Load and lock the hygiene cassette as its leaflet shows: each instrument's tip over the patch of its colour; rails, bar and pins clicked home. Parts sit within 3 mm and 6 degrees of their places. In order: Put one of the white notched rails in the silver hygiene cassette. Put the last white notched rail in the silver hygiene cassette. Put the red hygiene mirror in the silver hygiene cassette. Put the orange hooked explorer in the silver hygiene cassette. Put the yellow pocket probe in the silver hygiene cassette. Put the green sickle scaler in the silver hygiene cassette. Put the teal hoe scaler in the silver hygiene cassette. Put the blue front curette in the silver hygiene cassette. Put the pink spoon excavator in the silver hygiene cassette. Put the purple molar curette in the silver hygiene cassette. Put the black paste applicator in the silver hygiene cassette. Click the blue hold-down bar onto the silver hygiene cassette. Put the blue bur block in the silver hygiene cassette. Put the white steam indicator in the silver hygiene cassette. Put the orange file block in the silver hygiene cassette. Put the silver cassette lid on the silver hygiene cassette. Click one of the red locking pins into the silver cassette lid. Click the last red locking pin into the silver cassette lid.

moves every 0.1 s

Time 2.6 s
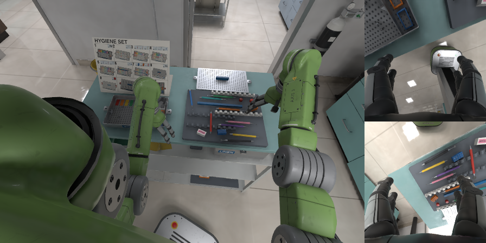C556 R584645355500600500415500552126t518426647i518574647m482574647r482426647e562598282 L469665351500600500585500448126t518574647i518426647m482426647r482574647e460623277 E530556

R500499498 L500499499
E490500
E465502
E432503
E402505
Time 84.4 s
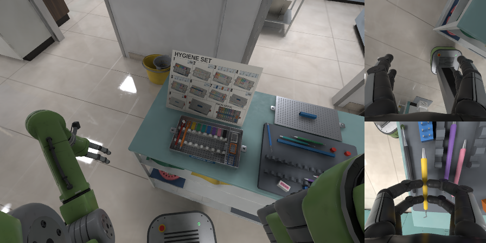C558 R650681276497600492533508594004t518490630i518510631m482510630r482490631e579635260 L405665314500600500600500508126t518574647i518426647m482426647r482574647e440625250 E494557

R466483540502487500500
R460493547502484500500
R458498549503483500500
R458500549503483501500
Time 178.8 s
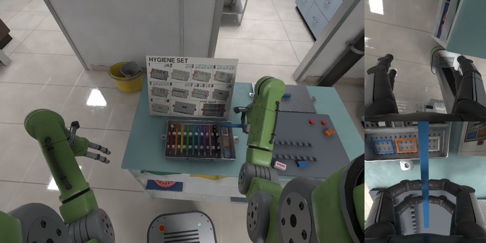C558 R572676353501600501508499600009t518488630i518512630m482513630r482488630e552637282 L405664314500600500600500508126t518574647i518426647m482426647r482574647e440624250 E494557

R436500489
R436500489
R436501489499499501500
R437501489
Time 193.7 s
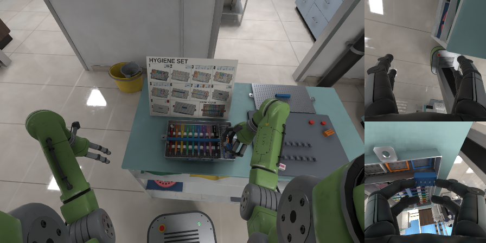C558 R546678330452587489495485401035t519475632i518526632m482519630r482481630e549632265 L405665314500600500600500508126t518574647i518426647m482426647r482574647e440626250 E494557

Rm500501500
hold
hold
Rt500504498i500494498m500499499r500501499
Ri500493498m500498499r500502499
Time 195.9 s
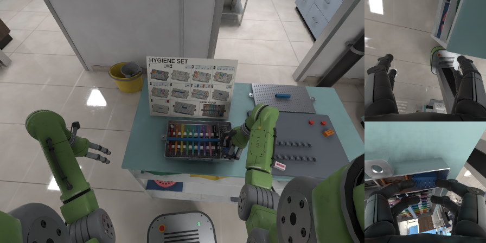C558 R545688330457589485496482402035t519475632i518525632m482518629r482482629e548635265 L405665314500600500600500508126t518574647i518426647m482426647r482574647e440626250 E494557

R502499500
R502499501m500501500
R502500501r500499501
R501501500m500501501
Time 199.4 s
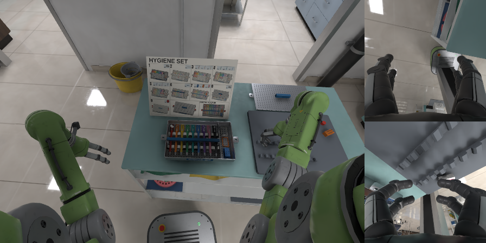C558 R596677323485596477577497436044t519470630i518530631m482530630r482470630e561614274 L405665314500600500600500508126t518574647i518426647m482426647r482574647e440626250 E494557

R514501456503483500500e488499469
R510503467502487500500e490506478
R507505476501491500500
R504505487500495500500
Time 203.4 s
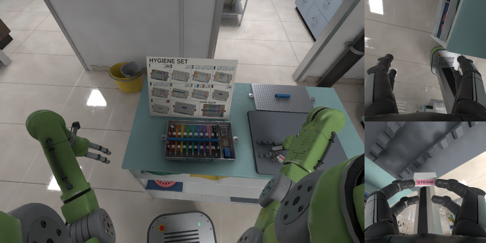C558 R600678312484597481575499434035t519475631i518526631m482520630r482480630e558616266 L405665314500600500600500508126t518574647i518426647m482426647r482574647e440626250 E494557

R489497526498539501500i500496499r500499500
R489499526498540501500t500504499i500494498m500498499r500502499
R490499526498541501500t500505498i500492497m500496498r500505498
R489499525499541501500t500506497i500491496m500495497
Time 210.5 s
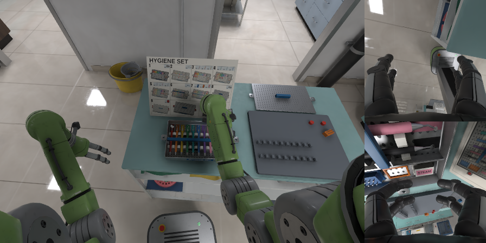C558 R556682356547587512509481598044t519470631i518530631m482529630r482471630e539641274 L405665314500600500600500508126t518574647i518426647m482426647r482574647e440626250 E494557

R536484483499514502500
R548492478499518502500
R555498475498521502500
R557499475498521503500
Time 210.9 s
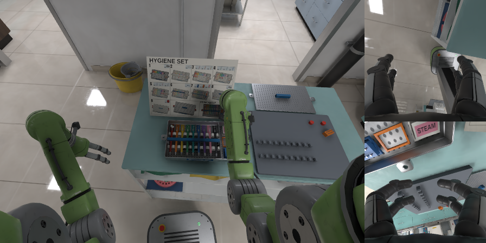C558 R574677348546589500532483593044t519470631i518530631m482530630r482470630e544640273 L405665314500600500600500508126t518574647i518426647m482426647r482574647e440626250 E494557

R557500474499521503500
R556499474499521502500
R555499474499521502500
R555499473500521503500
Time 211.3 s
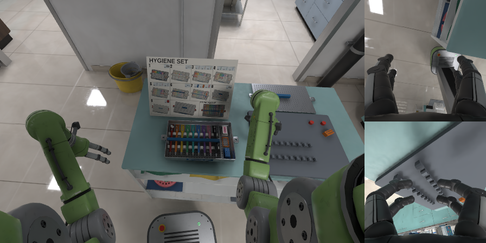C558 R594677338540591488556486582044t519470631i518530631m482530630r482470630e551639273 L405665314500600500600500508126t518574647i518426647m482426647r482574647e440626250 E494557

R553499470500522503500
R552499467500522502500
R549499463501522502500
R545499459501521503500
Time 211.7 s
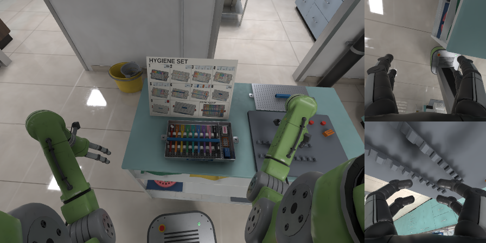C558 R615677324530593477579489560044t519470631i518530631m482530630r482470630e559638274 L405665314500600500600500508126t518574647i518426647m482426647r482574647e440626250 E494557

R541499455501522503500
R538499452501522502500
R534499448501521502500
R530498447501521502500
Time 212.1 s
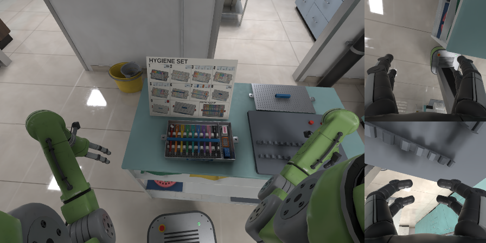C558 R633678302515595471596493528044t519470631i518530631m482530630r482470630e567636271 L405665314500600500600500508126t518574647i518426647m482426647r482574647e440626250 E494557

R528498445502521502500e515494486 Le500501500
R526499445502520502500
R525499444502520502500
R525499444502520502500
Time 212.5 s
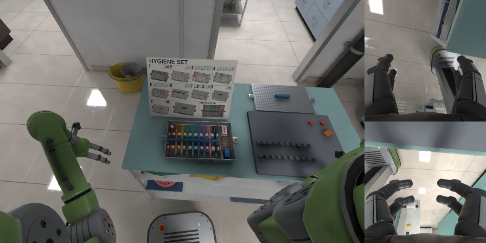C558 R644678279503596472600496498044t519470631i518530631m482530630r482470630e574635264 L405666314500600500600500508126t518574647i518426647m482426647r482574647e440627250 E494557

R525499444502520501500
R524499446502519501500
R521499451502518501500
R518499459501515501500
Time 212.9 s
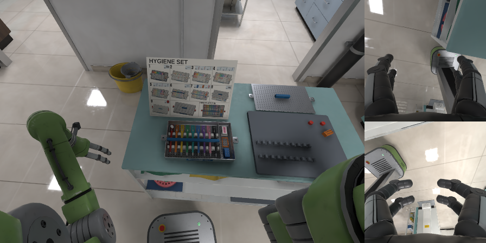C558 R653678257493597476595500470044t519470631i518530631m482530630r482470630e584632257 L405666314500600500600500508126t518574647i518426647m482426647r482574647e440627250 E494557

R513499469501511500500
R508498479501507499500
R503498489
hold
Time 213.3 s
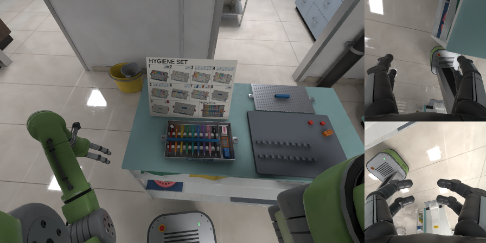C558 R657678248490597478591500459044t519470631i518530631m482530630r482470630e588631254 L405666315500600500600500508126t518574647i518426647m482426647r482574647e439627251 E494557

hold
R499500500
hold
B497496506
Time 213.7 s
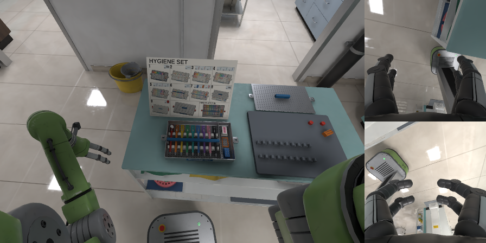C558 R657678247490597478591500459044t519470631i518530631m482530630r482470630e588631254 L405666314500600500600500508126t518574647i518426647m482426647r482574647e440627250 E494557

B493488517
B488479530
B483471541
B479464551
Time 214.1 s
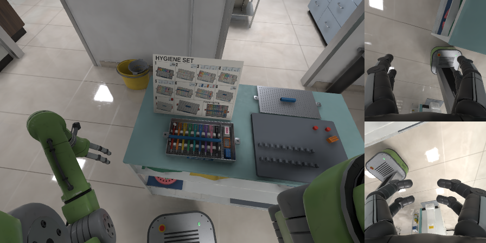C558 R658677247491597478591499459044t519470631i518530631m482530630r482470630e590631253 L405666314500600500600500507126t518574647i518426647m482426647r482574647e442627249 E494557

B476457561
B473451568
B471446574
B471444578
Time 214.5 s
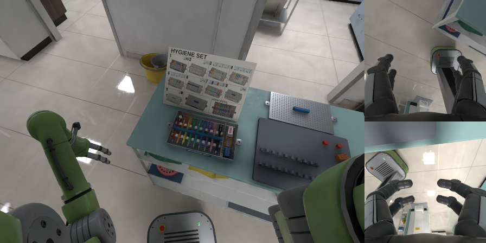C558 R658678248490597478591500459044t519470631i518530631m482530630r482470630e589631254 L405666315500600500600500508126t518574647i518426647m482426647r482574647e440627251 E494557

B470443581
B470443580
B470444578
R499499500 B472447574
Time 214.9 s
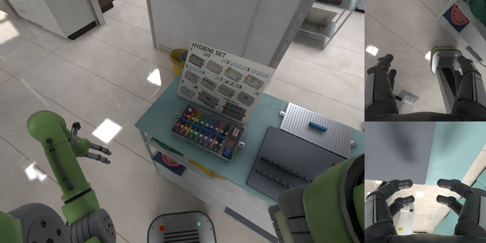C558 R657678248490597478591500459044t519470631i518530631m482530630r482470630e588631254 L405666315500600500600500508126t518574647i518426647m482426647r482574647e440627251 E494557

B474452568
B477458560
B480464551
B484472540
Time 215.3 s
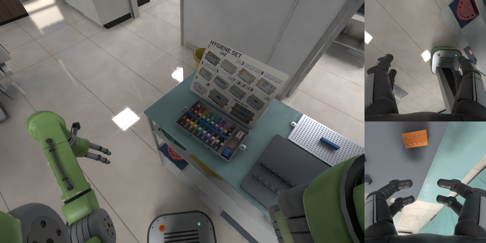C558 R657678248490597478591500459044t519470631i518530631m482530630r482470630e587631255 L404666315500600500600500508126t518574647i518426647m482426647r482574647e438627251 E494557

B488481528
B493489516
hold
hold
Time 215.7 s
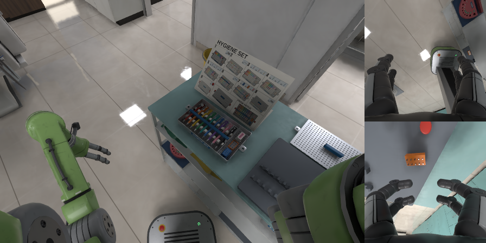C558 R657678248490597478591500459044t519470631i518530631m482530630r482470630e587631254 L404666315500600500600500508126t518574647i518426647m482426647r482574647e438627251 E494557

hold
hold
hold
hold
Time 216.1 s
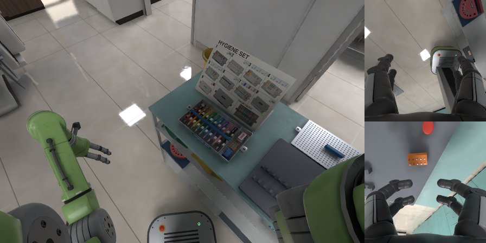C558 R658678247490597478591500459044t519470631i518530631m482530630r482470630e589631253 L405666314500600500600500508126t518574647i518426647m482426647r482574647e440627250 E494557

hold
hold
hold
R497500507500499500500
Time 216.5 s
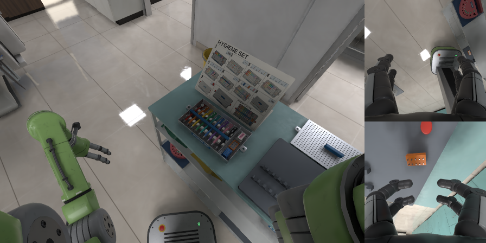C558 R657678247490597478591500459044t519470631i518530631m482530630r482470630e588631254 L404666314500600500600500508126t518574647i518426647m482426647r482574647e439627251 E494557

R496501513500498500500
R496502518500498500500
R496503517500498500500
R497504511
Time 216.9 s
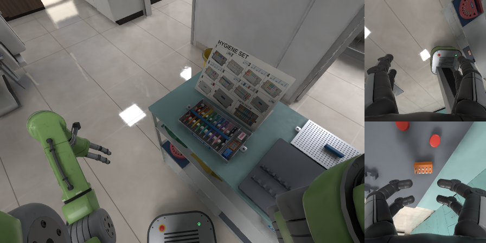C558 R656679254491597477592500462044t519470631i518530631m482530630r482470630e587632256 L405666314500600500600500508126t518574647i518426647m482426647r482574647e440627250 E494557

R498505503
R499504500
R499502499
hold
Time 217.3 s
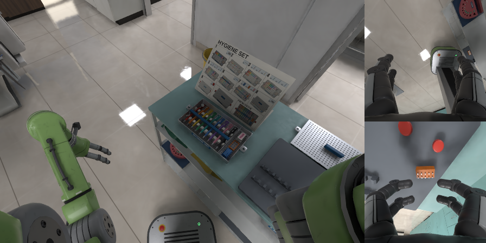C558 R656681255491597477593500462044t519470631i518530631m482530630r482470630e587632257 L405666314500600500600500508126t518574647i518426647m482426647r482574647e440627250 E494557

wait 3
R498499500
hold
hold
R499499499
hold
R499500499
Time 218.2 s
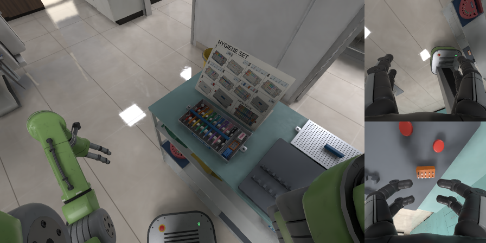C558 R656681255491597477593500462044t519470631i518530631m482530630r482470630e587632257 L405666314500600500600500508126t518574647i518426647m482426647r482574647e440627250 E494557

R500504498500499500500
R500509498
R500514498
R500515498
